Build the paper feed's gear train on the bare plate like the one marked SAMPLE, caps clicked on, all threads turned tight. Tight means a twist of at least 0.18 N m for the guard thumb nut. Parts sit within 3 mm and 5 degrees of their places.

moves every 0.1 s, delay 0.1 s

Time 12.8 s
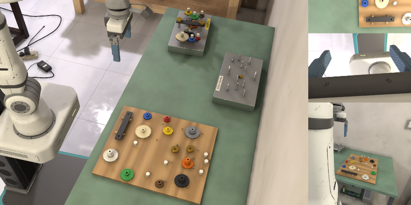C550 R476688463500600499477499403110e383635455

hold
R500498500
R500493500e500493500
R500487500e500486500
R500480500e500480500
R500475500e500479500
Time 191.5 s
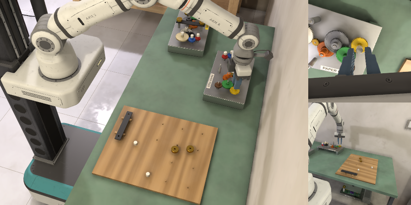C550 R578742472500600500505500400019e494644483

hold
R500503500
R500506500
R500506500
R500503500
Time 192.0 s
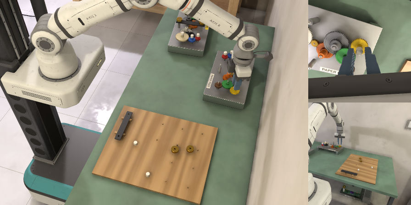C550 R578743472501600500505500400019e494645483

R500501500
R500500500500500500481
hold
hold
hold
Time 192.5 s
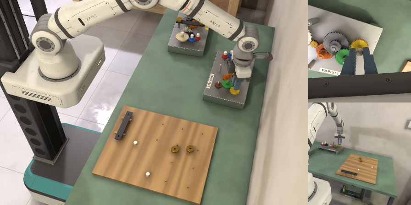C550 R578744472500600500505500400013e495645483

hold
hold
hold
R500499500
R500498500
hold
R500497500
hold
hold
R500497500500500500510
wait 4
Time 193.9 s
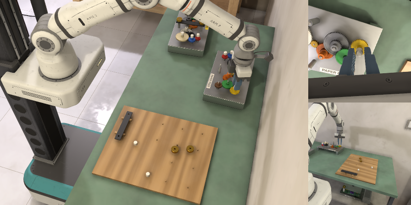C550 R579743472500600500505500400022e495645483

hold
R499501500
hold
hold
hold
R498488500
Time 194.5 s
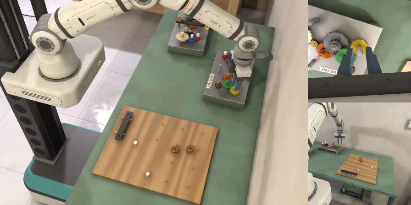C550 R578743472500600500505500400022e495645483

R495478498
R481478489
R465488479
R454499473
R452505472
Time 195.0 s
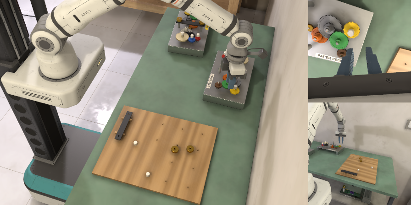C550 R568736466500600500505500400022e488636481

R452509473
R452510473
R451510472
R451510472
R452510472
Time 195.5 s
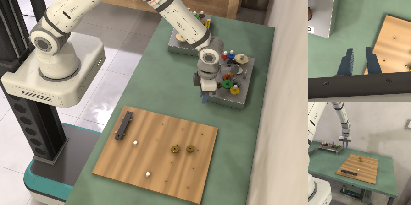C550 R543741453501600500505500400022e476624475

R452510473
R452510472
R452510472
R452510472
R452510473
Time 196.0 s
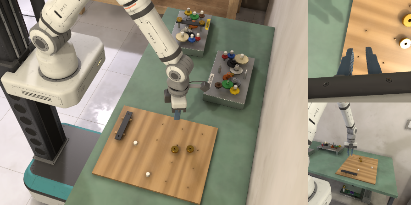C550 R518746439500600500505500400022e465618467

R452510472
R452510472
R453510473
R455509474
R463507479499501500500
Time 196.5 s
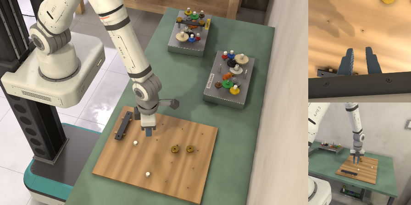C550 R493752425500600501505501400022e455615458

R474505486
R487503493
hold
hold
hold
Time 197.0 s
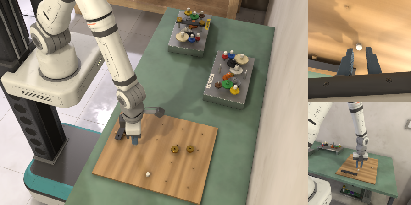C550 R484754420501600500504500400022e450615453

R500506501
R500512501
R500514500
R500512500
R499508500
